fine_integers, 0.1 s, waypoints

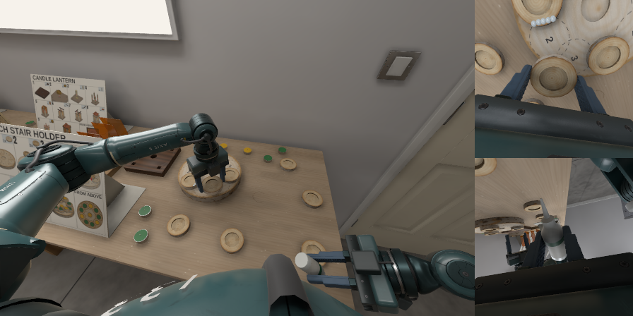R 258 -113 124, 0 86 -50, -100 -1 0, 28. L 461 175 88, 0 -1 -100, 71 -71 0, 69. Base. Head 12 42. Camera 111 17 540, 72 15 -67, 20 -98 0
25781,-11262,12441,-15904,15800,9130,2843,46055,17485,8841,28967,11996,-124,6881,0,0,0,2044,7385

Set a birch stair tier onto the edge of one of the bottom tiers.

25797,-11224,12453,-15895,15842,9019,41,47086,19994,8789,28934,12042,-32,5491,-5,-31,0,2048,7384
